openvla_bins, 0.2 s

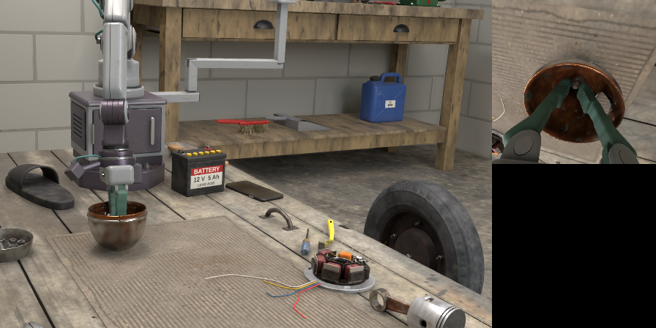R -237 122 1253, 2 100 8, -38 -7 92, 14. Camera 475, 5 -97 -24

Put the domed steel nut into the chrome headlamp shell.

128 134 129 128 128 128 25
